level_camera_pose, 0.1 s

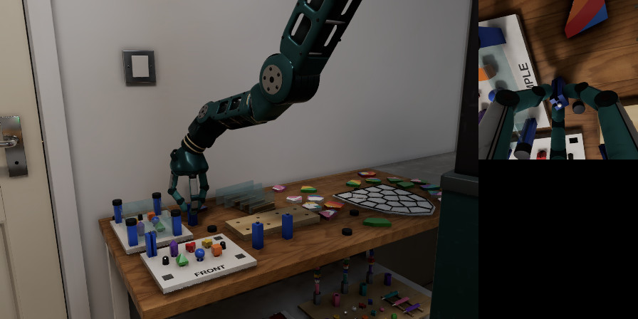R -133 329 919, 0 100 0, 98 0 -20, 19, tips 0 -18 153, 15 9 153, -16 9 152. Base. Camera 381, -1 22 98, 100 3 0
R467582480500600500598500480019t500500500i500500500m500500500 B500500500

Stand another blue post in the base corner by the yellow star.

R467582480500600500598500480002t500509496i489494494m511494494
